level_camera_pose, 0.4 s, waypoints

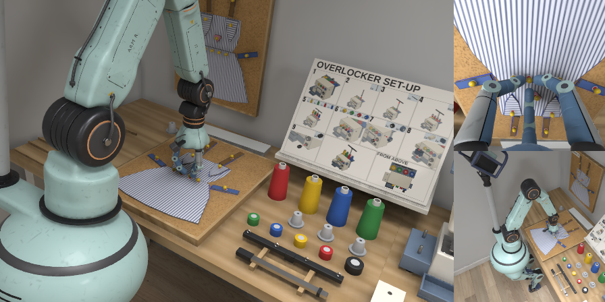R -47 637 1000, 0 100 -1, -52 0 85, 17, tips 0 -16 147, 15 8 147, -15 8 147. Base. Camera 668, 5 49 87, 100 -9 0
R488659500500600499448500585017t500500500i500500500m500500500 B500500500

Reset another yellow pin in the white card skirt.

R488662500500600499448500585017
